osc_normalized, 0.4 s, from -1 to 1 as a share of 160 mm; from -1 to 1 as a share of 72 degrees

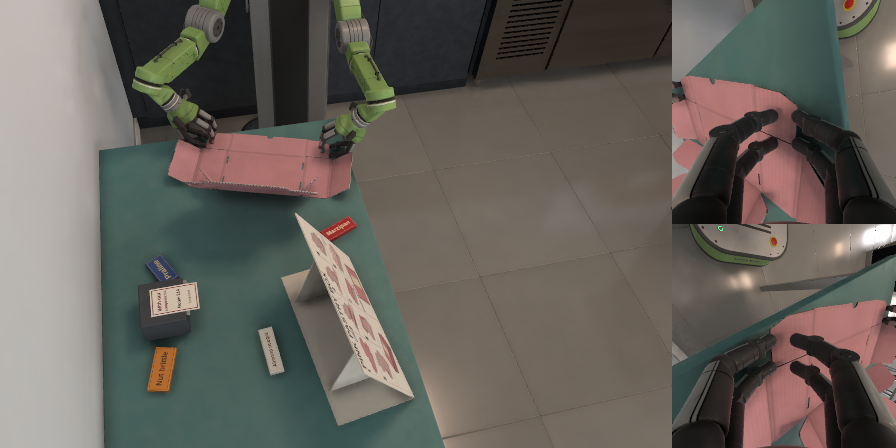R 467 -187 23, 0 56 -83, -1 83 56, 14, tips 18 -15 148, 18 15 146, -18 14 147, -18 -17 148. L 464 183 22, 1 -56 -83, 0 83 -56, 14, tips 18 15 147, 18 -15 147, -18 -14 147, -18 17 147. Base. Camera 1804 252 1428, -60 -1 -80, -8 100 4

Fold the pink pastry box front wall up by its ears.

[0.006, 0.017, 0.074, -0.015, -0.005, -0.002, 0.75, 0.003, 0.011, -0.002, 0.000, 0.000, 0.000, 0.000, 0.000, 0.000, 0.000, 0.015, -0.010, 0.002, -0.023, 0.073, 0.016, 0.000, 0.003, 0.73, 0.000, 0.000, 0.000, 0.000, 0.000, 0.000, 0.000, 0.000, 0.000, 0.000, -0.007, 0.004, 0.000, 0.000, 0.000]
